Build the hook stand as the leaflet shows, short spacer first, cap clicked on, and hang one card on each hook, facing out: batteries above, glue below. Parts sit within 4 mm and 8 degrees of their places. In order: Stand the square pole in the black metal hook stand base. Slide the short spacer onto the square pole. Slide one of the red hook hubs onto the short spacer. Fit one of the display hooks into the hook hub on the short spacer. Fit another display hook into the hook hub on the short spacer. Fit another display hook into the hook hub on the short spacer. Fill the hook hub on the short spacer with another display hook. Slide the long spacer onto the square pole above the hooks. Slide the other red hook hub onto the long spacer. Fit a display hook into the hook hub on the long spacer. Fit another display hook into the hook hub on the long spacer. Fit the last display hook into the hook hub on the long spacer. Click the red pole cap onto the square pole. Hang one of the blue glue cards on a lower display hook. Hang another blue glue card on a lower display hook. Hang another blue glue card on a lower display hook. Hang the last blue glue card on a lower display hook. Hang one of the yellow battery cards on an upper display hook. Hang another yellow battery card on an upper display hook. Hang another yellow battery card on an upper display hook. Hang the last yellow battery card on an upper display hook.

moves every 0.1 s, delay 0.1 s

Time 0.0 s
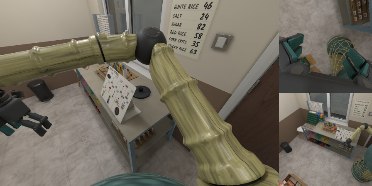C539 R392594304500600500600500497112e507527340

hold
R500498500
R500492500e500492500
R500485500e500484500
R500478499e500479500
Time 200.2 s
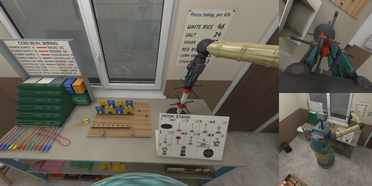C539 R586601397491600496479502598025e656535298

hold
R500501500
hold
hold
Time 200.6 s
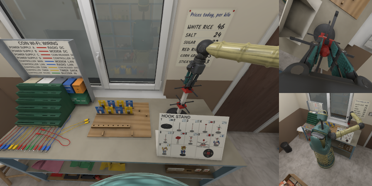C539 R586602397491600496479502598025e656536298

R499501500500500500517
hold
hold
hold
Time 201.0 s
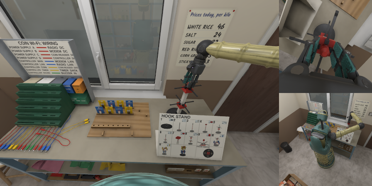C539 R586602397491599496479502598042e656536298

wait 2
R500491500
R501481500
R501473500e499493498
R501468500e498492498
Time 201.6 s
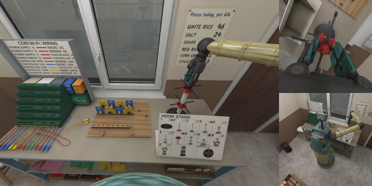C539 R586597397491599496479502598042e655534297

R502464501e496489498
R501462501500500500476e495487498
R496465501e493486500
R488472500499501501500e492489504
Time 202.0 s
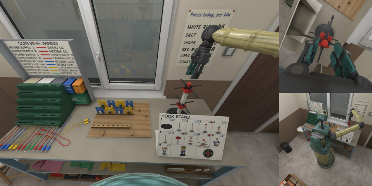C539 R587582397490599497479501598037e653528296

R474492501499501502500e491495509
R462512502500502503500e489499514
R451527502500503504500e487502519
R445532502500503505500e485504523
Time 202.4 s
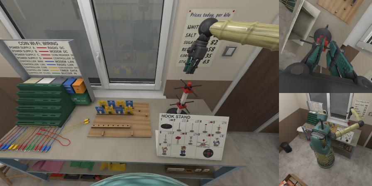C539 R577579398488599496481501598018e650527300

R441535501500503506500e483505525
R440536501500503506500e482507526
R440535501500503506500e480508527
R440535501500503507500e478508527
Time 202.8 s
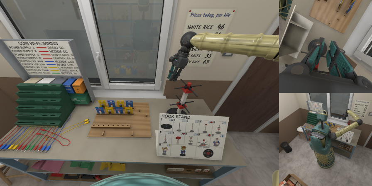C539 R549596399480598497486500599018e640530314

R440535501500503507500e476509528
R440536501501503506500e474511529
R441535502501503506500e473512528
R440535501501503507500e471513528
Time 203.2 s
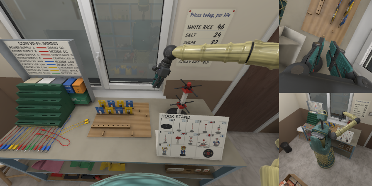C539 R524611400472596498490499600018e628533326

R440535501501503507500e468514529
R441536501501503506500e467516528
R441536502501503506500e465517527
R441535501501503506500e463517526
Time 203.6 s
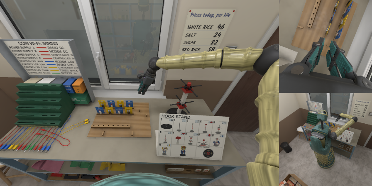C539 R501625401465594500494498600018e617538336

R441535502501504506500e461518525
R443535501501504506500e461519523
R449534501501503506500
R458532501501502505500
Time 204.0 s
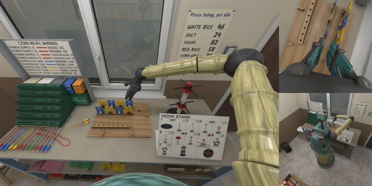C539 R476640402457590502499497600018e599546347

R471531501
R482528501501501502500e483517509
R490521501e492513505
R496514500e495508503
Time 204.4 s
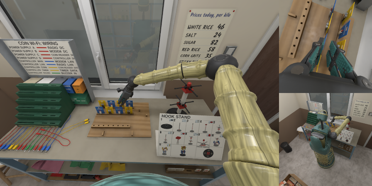C539 R462653403454588503501497600018e588553353

R499506500e498503501
Re500501500
hold
R500500500
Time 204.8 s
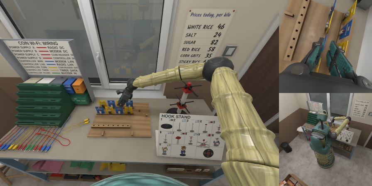C539 R461657403453588504501496600018e587555354

R500501499
R499507499500500499500
R498513499500499498500
R496516499
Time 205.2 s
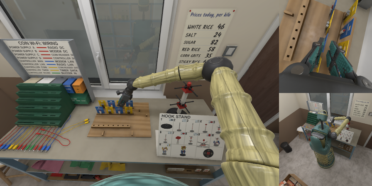C539 R460659403454589504501496600018e586555354

R495516499
R496514500
R498509501
R499504500
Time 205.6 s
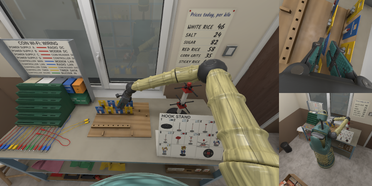C539 R459665402454589503500496600018e582559356

hold
hold
R500499500500500500482
hold
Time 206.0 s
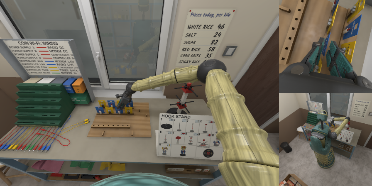C539 R459666402454589504500496600018e582559356

R500500500
hold
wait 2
R500492499e504499499
R499482499
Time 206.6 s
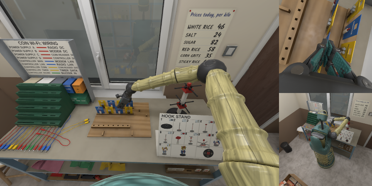C539 R459666403454589504501496600001e582559356

R499471499
R500466499
R501457499e510480493
R503446499499499500500e513477491
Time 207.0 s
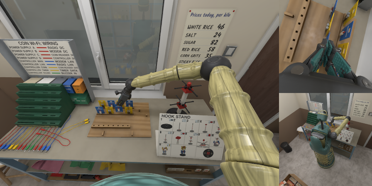C539 R459655402454589504501496600001e584553354

R505438498499498500500e513474490
R505434499e513472488
R504433499500498500500e511473488
R504434498e510475488
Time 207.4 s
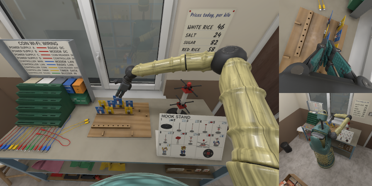C539 R460629402454589503499496600001e590542349

R506434498499499500500
R510435497499498500500
R516435496e516477484
R524439494499498500500e522481482
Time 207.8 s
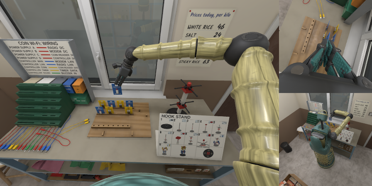C539 R464597400454589501497497600001e597527341

R535445491e529483479
R544453488499498500500e537488476
R552463486e543494474
R558473485499498500500e547499472
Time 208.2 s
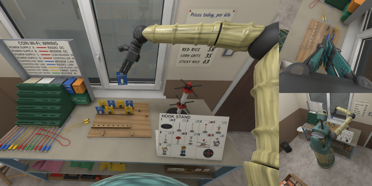C539 R481574396454589500495497600001e612521331

R563483484499498500500e550504470
R564491484499498499500e550510469
R565497483499498499500e549514467
R565500483e547515465
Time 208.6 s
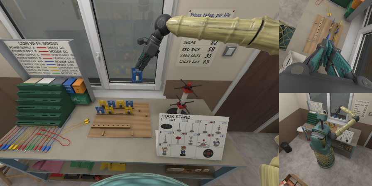C539 R504568390453588499493497600001e629523320

R565501483499499499500e545517464
R565501483499498499500e543519463
R565501483e540520462
R566501483499498499500e537521461
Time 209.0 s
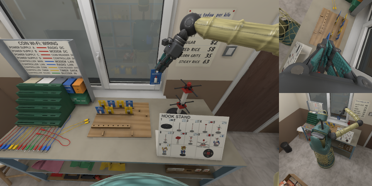C539 R532567382453588497491498600001e649531304

R566501483e534521460
R565501484e531522460
R564504483500498499500e528524461
R564509483e526526461
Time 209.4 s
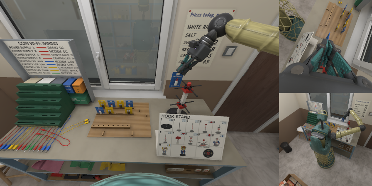C539 R564567373453588496489498599001e667543282

R562517484499498499500e523527463
R558527485e520529465
R549540488499498499500
R541550490
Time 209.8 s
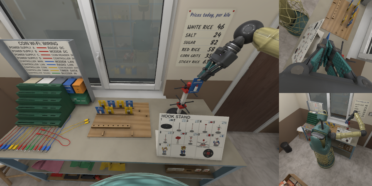C539 R588574367453588495487499599001e675553269

R529558492499499499500
R520563495500499500500
R512566497500498500500
R507566498
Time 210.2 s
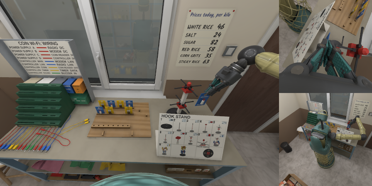C539 R602602363453588493484500599001e680566258

R505563499500499499500
R504558499
R503550499e501512500
R501541499e500510502
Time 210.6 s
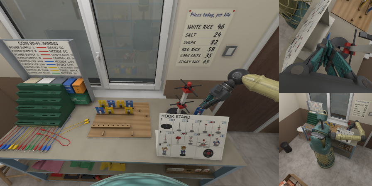C539 R605627362454588491482500598001e680570257

R494529500500499500500e499504506
R485518502
R481513507
R482512512
